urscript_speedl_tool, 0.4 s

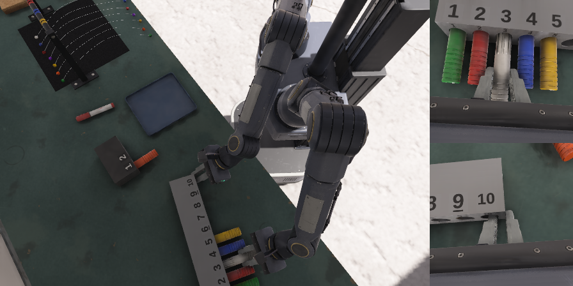R -52 960 231, -61 77 -21, -32 0 95, 13. L 94 956 -10, -57 80 -20, -32 0 95, 24. Camera 987, 1 94 34, 100 -1 0

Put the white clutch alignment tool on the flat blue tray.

speedl(in_tool([0.000, 0.000, 0.000, -0.01, 0.00, -0.01]), a=5) # right
rq_move(231) # right
speedl(in_tool([-0.070, 0.000, -0.090, 0.00, 0.00, 0.00]), a=5) # left
rq_move(255) # left
